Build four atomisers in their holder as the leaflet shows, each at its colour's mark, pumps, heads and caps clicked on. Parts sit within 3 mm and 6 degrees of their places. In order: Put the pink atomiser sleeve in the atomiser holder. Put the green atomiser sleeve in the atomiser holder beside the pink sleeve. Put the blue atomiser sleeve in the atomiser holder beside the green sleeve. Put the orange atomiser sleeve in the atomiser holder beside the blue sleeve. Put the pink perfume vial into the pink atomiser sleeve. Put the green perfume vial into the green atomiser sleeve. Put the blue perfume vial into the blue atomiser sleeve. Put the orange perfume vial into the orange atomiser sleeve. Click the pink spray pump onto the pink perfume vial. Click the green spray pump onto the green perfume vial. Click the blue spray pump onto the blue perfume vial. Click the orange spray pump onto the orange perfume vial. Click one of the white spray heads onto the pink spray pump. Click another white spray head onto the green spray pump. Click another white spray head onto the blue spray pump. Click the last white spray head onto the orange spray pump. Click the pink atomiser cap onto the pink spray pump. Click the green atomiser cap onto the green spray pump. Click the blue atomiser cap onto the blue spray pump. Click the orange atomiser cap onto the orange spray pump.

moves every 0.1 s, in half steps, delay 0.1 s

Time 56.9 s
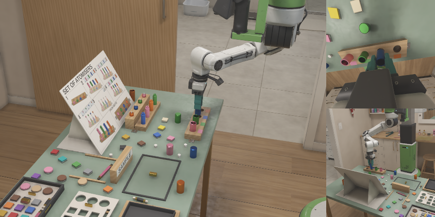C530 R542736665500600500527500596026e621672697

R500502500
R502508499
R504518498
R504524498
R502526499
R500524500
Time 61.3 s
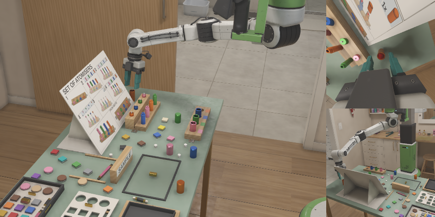C530 R467735710490598486419500558047e550656687

hold
R500512500
R500526500
R500538500
R502540499
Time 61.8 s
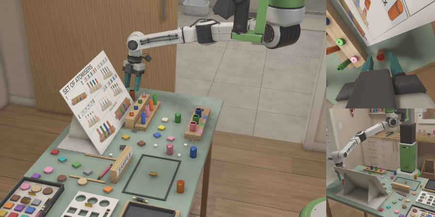C530 R467740710490598486419500559047e549659685

R502532499
R500522500
R498510501
R500504500
hold
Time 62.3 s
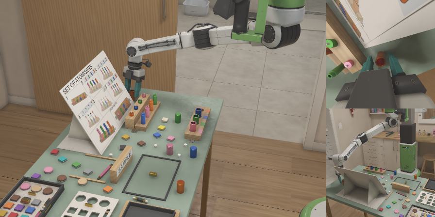C530 R467745710489598486419500559047e547661682

hold
R500498500500500500460
R500498500500500500460
R500498500500500500460
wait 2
R500500500500500500460
hold
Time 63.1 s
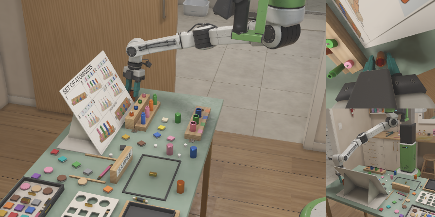C530 R467745710490598486419500559027e547661682

hold
hold
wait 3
R504484500500502500500
R512466503500506500500
R540458513500516500500e571478559
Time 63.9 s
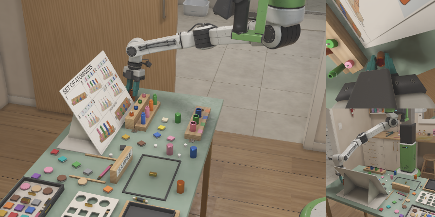C530 R467743710489599486420500559026e550660685

R571460518500524500500e605480573
R596466520498528501500e624490571
R603474517497532499500e626496555
R606482503497532499500e626500542
R607486487497532499500e625504529
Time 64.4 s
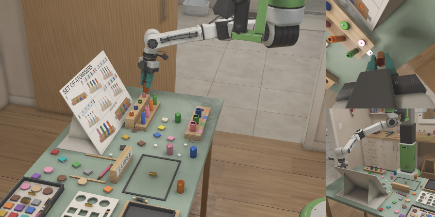C530 R489734714486598490436499577026e582657702

R604490469499532498500e623508517
R600494453499532498500e613512506
R592498439500532500500e605518497
R587498435498532501500e597520489
R587500433497530499500
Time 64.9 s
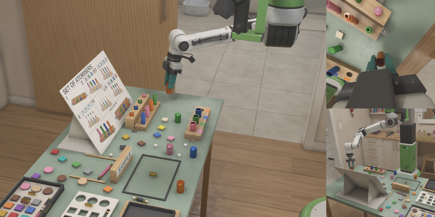C530 R515732703483598494462499593026e612661703

R587500433499532498500
R586502431499532498500
R584504432500530500500
R574508440500528500500
R560510453497524499500
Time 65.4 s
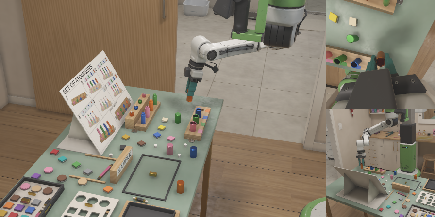C530 R538732685482598499490499599026e635669694

R541516468497516499500
R524516481499510498500
R511510491
R504504498
hold
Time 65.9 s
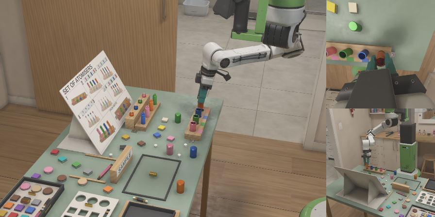C530 R546736679483598500501500600026e641673689

hold
R502508499
R503518501
R503524501
R500526500
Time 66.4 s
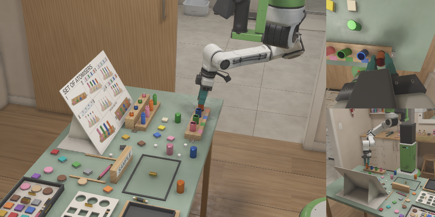C530 R546738679483599500501500600026e641674688

R500526500
R500522500
R502512499
hold
hold
